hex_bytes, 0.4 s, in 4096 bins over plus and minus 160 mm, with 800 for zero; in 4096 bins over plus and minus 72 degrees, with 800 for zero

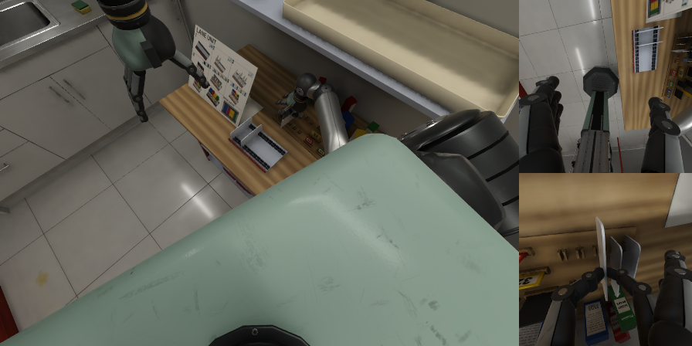R 158 726 633, -4 96 29, -67 -24 71, 0, tips 0 -10 144, 23 88 140, 0 6 146, -23 88 140. L -190 317 327, 0 100 0, 86 0 52, 126, tips 0 76 145, 23 -74 147, 0 -74 147, -23 -74 147. Base. Head -31 66. Camera 820, 0 91 40, 100 0 0

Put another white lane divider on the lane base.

C5586F72483380D7D4FFF8008008008007E88138008008008007BA8297FF7FC7FF800800800000800800800800800800800800800800800800800800800800800
